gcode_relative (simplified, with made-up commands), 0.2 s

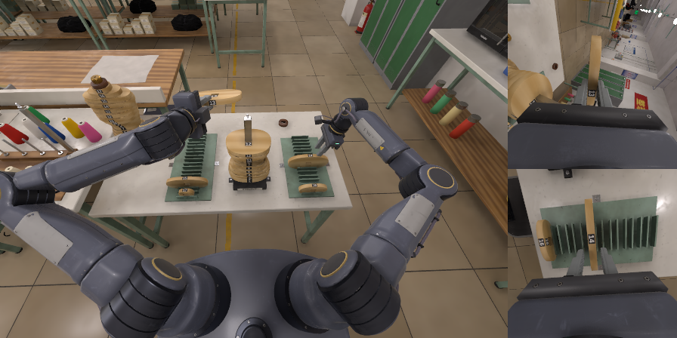R 577 -297 133, 0 26 -97, 100 0 0, 31. L 536 117 414, 91 -29 -31, 34 6 94, 17. Base. Camera 44 -3 789, 56 -2 -83, -3 -100 0

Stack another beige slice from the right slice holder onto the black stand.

T2 G91 G1 X-23.6 Y-39.5 Z-6.2 A1.6 B-7.9 C0.4 S0.0
